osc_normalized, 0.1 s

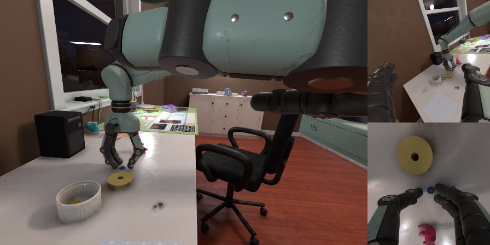R 802 -142 26, 0 0 -100, 99 -11 0, 26, tips 0 -25 177, 15 24 178, -15 24 178. L 544 227 312, 80 -59 -7, -59 -76 -28, 152, tips 0 92 177, 15 -91 178, -15 -91 178. Camera 582 371 309, 4 -97 -25, -100 -6 5

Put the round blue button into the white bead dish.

[0.000, 0.003, -0.008, 0.000, 0.000, 0.000, 0.64, 0.000, 0.000, 0.000, 0.000, 0.000, 0.000, 0.000, 0.000, 0.000, 0.000, 0.000, 0.000, 0.000, 0.000, 0.000, -1.00, 0.000, 0.000, 0.000, 0.000, 0.000, 0.000, 0.000, 0.000, 0.000]
